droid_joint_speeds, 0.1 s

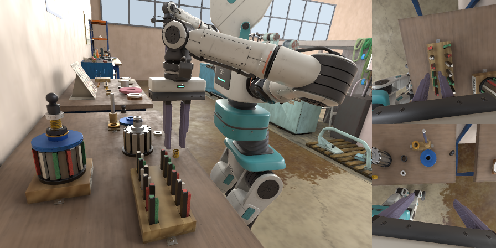R joints -8 126 36 96 -49 107 -153, 350 -369 349, 0 0 -100, 0 -100 0, 128. L joints 133 75 -115 109 -75 102 -46, 383 391 184, 0 0 -100, 98 19 0, 27. Torso joints 342. Base. Camera 446 897 419, -16 -93 -33, -99 15 6

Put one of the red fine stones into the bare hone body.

[0.01, -0.01, 0.00, 0.00, 0.00, 0.00, 0.00, 0.00, -0.25, 0.17, -0.09, 0.13, -0.24, -0.26, -0.05, 0.79, 0.000, 0.000, 0.000, 0.00]
